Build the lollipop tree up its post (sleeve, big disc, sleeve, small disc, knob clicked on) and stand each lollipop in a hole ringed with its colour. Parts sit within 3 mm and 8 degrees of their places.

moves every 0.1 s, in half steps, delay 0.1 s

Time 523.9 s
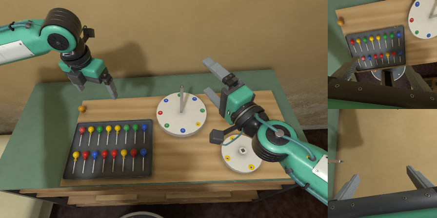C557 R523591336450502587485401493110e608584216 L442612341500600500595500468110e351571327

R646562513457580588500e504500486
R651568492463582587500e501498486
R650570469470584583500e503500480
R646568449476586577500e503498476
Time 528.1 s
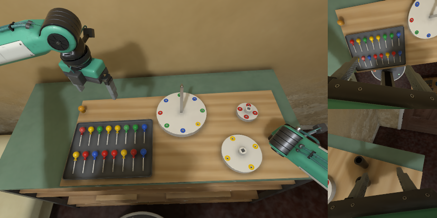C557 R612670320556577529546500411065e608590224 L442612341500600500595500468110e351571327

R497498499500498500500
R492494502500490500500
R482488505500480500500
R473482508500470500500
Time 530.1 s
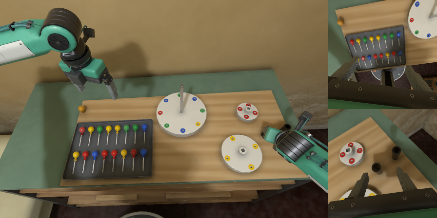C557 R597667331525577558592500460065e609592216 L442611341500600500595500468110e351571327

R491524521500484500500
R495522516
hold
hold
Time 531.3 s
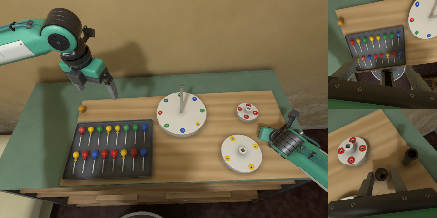C557 R597680339519577560595500470040e608595225 L442612342500600500595500468110e351571327

hold
hold
R499498498500500500460
hold
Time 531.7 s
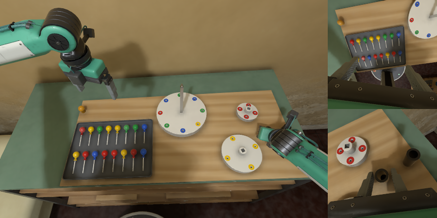C557 R597680340519577560595500470040e607596226 L442612341500600500595500468110e351571327

hold
hold
R497492499
R495468498500498500500e500482500
R488438502500496500500e500470496
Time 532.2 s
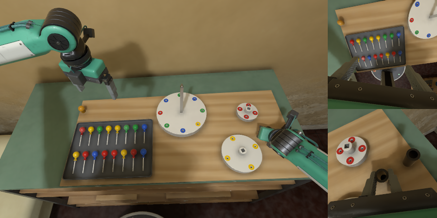C557 R597680340519577560595500470026e607596226 L442612341500600500595500468110e351571327

R464418509500484500500e497460499
R440418515500474500500
R435430520500472500500
R447456516500478500500
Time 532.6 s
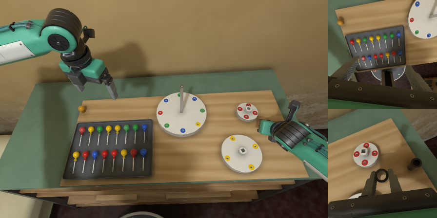C557 R591666342513577562598500480026e607588224 L442612341500600500595500468110e350571327

R470480508500488500500
hold
R496498497500498500500
hold
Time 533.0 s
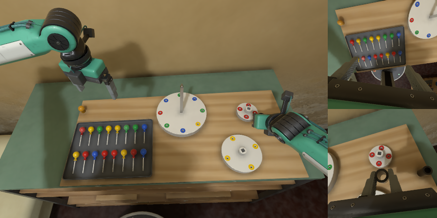C557 R584660344506578563600500490026e607586226 L442612342500600500595500468110e351571327

R499498498
hold
R497496499
R480486504500492500500
R459474509500482500500
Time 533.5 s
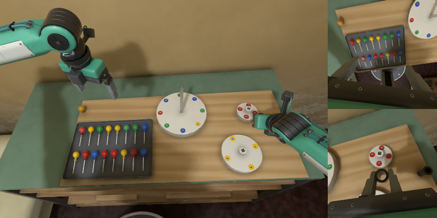C557 R584660344506578563600500491026e607586226 L442612341500600500595500468110e351571327

R434460516500472500500e489478526
R416450522500464500500e486474533
R407444526500460500500e483474539
R406446525500460500500e483480539
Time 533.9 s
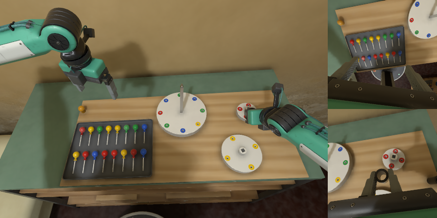C557 R572653347495578563600500509026e605582230 L442612341500600500595500468110e350571327

R406444525501460502500e482486542
R405446523501458502500e480490546
R407448522500458500500e476494552
R407446522500460500500e475494553
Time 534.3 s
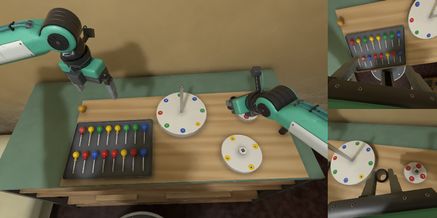C557 R553643353477578558593500537026e601579238 L442612341500600500595500468110e351571327

R409444521500460500500e473498554
R409446521503460501500e468500559
R409448521501460502500
R411450522500462500500
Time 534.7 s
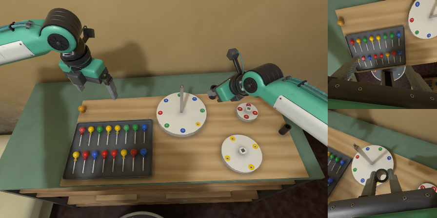C557 R534632358461578549578500562026e596577248 L442612341500600500595500468110e351571327

R412456523500464500500
R415468524501468502500e452502566
R426486523501476502500e456506557
R443500520502486499500e462506546
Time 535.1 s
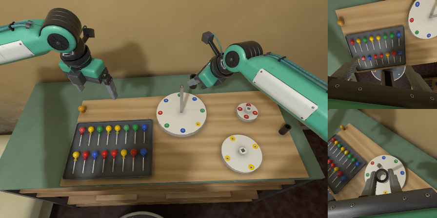C557 R516623364449578537559500580026e588578261 L442612342500600500595500468110e350571327

R467506511
hold
hold
hold
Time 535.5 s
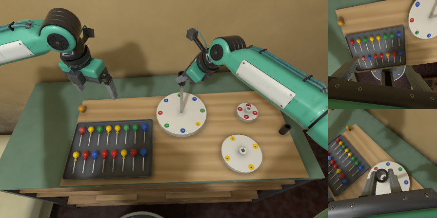C557 R508624367448578534554499584026e583578267 L442612342500600500595500468110e350571327

hold
hold
R502500499
hold
hold
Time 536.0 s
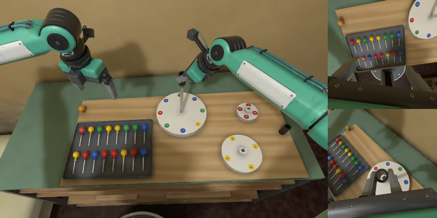C557 R508624367448578534554499584026e583578267 L442612342500600500595500468110e350571327

hold
R501500497501500502500
R501504497
R500508496502500503500
R498510497
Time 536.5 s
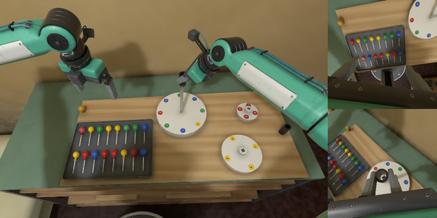C557 R509625367447577535554500584026e583579267 L442612341500600500595500468110e350571327

R498510497502500503500
R499510498
R501510497
R501510497
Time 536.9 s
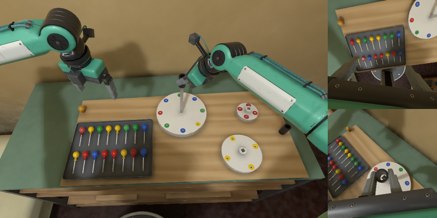C557 R508627367445576535554500584026e584581266 L442612341500600500595500468110e350571327

R499510498
R499510498
R499506498
R501502497
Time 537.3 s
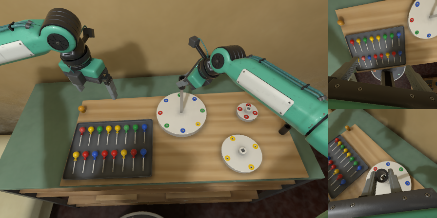C557 R508629367445576536554500584026e584583267 L442612341500600500595500468110e350571327

hold
hold
hold
R499524498
R499550498e496520509
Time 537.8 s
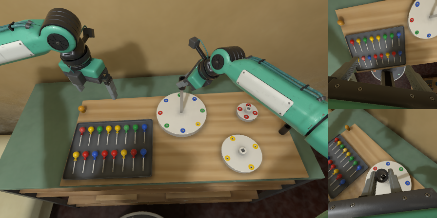C557 R508630367445576536554500584026e585583267 L442612341500600500595500468110e350571327

R501568497e498530508
R501570497
R501578497
R503578496
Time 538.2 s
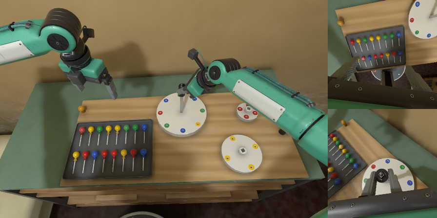C557 R508643367445576535554500584026e585588268 L442612342500600500595500468110e350571327

R503576496e494542510
R501576497e493536508
R501576497
R501574497
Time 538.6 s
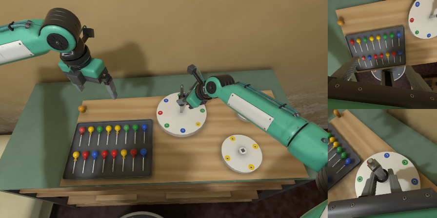C557 R508659367445576535554500584026e584597269 L442612341500600500595500468110e350571327

R501560497
R501544497
R501522497
R501508497502500499517
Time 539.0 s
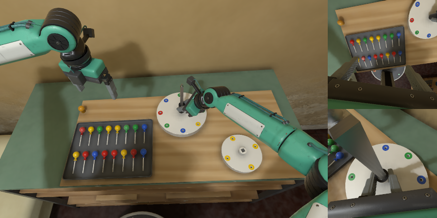C557 R508672367445576535554500584026e583605270 L442612342500600500595500468110e350571327

hold
hold
hold
R503494496
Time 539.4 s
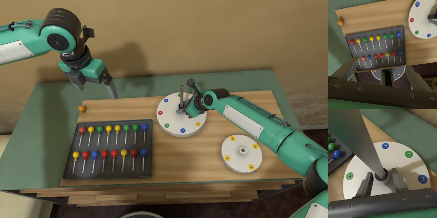C557 R508674367446576536554499584043e583605270 L442612341500600500595500468110e350571327

R518480488e510488490
R537466475500500500507e525478475
R557456459500498500500
R571458447500492500500
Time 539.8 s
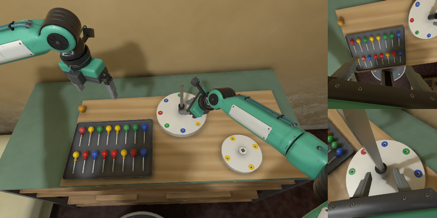C557 R513669364446576536554499584050e586602267 L442612341500600500595500468110e350570327

R581466439499488498500
R583480436499484498505e546502431
R584486433498482501500e538502437
R585488435498482501500
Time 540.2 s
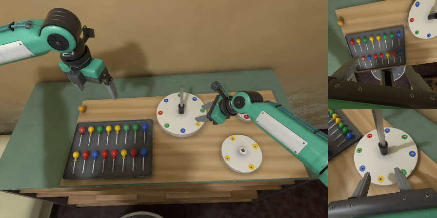C557 R530664351443576531546499589055e596601253 L442612341500600500595500468110e350571327

R584488433499482498500
R583492431499482498504
R584486433499482498500e525502438
R585488435499482498505e522496440
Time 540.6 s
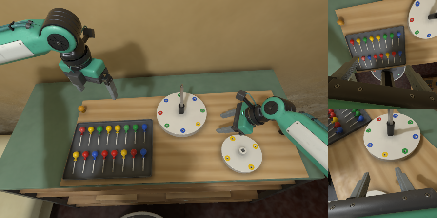C557 R548661337440577523535499594059e603602238 L442612341500600500595500468110e350570327

R584490433499482498500e518496449
R582492434499482498500e515498448
R577498437499484498500e512500452
R566506443500484500500e508504461
